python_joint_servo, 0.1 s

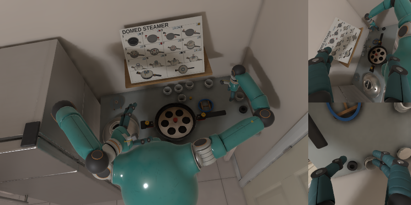R joints 61 93 -48 86 -83 88 -153, 448 -519 966, 1 0 -100, 96 -29 1, 61, tips 0 -40 145, 12 39 146, -12 39 146. L joints 158 49 -23 118 -68 109 -48, 103 10 1434, 70 -55 -45, -67 -29 -68, 126, tips 0 75 145, 12 -74 147, -12 -74 147. Torso joints 465. Base. Camera -279 -93 2178, 53 5 -85, -11 -99 -12
right.servo_j([1.065, 1.626, -0.831, 1.501, -1.443, 1.534, -2.672])
right.gripper.move(0.061)
right.move_thumb(0.000, -0.040, 0.145)
right.move_index(0.012, 0.039, 0.146)
right.move_middle(-0.012, 0.039, 0.146)
left.servo_j([2.762, 0.852, -0.408, 2.064, -1.183, 1.902, -0.830])
left.gripper.move(0.126)
left.move_thumb(0.000, 0.075, 0.145)
left.move_index(0.012, -0.074, 0.147)
left.move_middle(-0.012, -0.074, 0.147)
torso.move(0.465)
base.move(0.000, 0.000, 0.000)

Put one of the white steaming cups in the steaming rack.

right.servo_j([1.076, 1.568, -0.843, 1.269, -1.480, 1.540, -2.744])
right.gripper.move(0.062)
